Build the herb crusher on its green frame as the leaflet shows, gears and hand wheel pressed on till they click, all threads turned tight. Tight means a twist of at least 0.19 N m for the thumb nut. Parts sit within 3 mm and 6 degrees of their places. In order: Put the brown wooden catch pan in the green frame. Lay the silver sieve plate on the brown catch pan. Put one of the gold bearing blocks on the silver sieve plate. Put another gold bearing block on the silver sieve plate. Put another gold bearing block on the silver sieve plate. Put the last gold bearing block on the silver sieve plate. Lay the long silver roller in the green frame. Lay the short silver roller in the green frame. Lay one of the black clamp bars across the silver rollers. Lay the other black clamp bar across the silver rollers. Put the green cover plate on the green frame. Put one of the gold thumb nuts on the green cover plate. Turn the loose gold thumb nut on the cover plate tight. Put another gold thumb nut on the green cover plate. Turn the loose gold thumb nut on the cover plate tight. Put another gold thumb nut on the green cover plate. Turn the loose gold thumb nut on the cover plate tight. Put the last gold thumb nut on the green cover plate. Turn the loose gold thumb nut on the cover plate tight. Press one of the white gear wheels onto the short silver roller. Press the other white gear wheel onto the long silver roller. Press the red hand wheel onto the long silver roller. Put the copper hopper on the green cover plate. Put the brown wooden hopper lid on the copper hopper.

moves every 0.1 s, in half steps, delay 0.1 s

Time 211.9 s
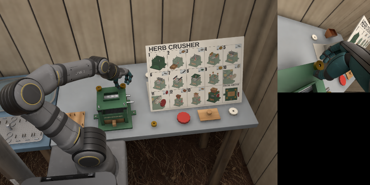C548 R472702443500600501559500580031t512518605i518561605m504561605e426620359

R502508499498400499500e643460476
R504508499498402499500e611478494
R504506499500400500500
R502504501500386500500
R503500503502368499500
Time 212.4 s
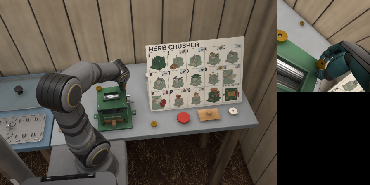C548 R472703443500600499492501600031t513518605i518561605m504561605e449614358

R503498503502352499500
R504498501502346501500
R504498499501344502500
R504500499499344502500
R504500499498344501500
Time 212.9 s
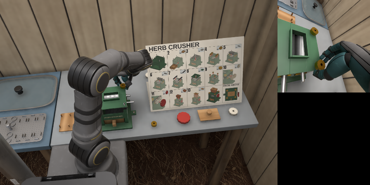C548 R472703443500600500409500542031t513518605i518561605m504561605e465618375

R504500501498344501500
R504498501500358500500e542548575
R504498501500382500500
R504498501500420500500
R502498499499456498500
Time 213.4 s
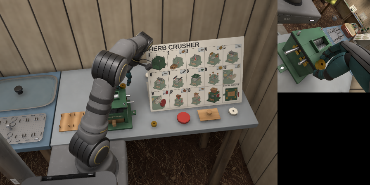C548 R473703443500600500412500452031t513518605i518561605m504561605e473627389

hold
hold
hold
R501500502500504500500t500502500i500499500m500499500
R501502502500506500500t500506500i500495500m500495500
